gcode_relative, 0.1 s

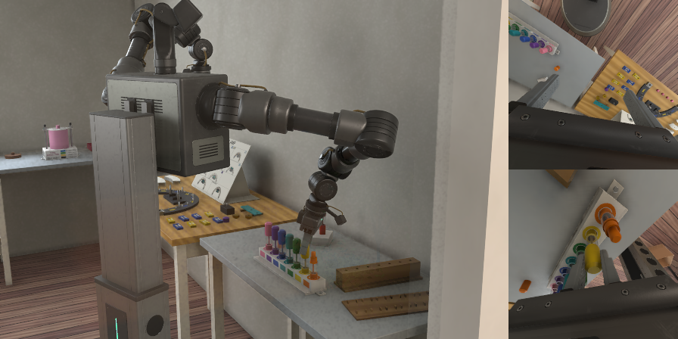R 296 -320 113, -11 24 -97, -91 -42 0, 24. L 331 159 501, 0 0 -100, 0 100 0, 110. Base. Camera -1040 -1374 734, 71 67 -21, 68 -73 -2

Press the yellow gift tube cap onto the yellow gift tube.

T1 G91 G1 X-0.4 Y0.6 Z-3.9 A0.0 B0.0 C0.0 S0.0
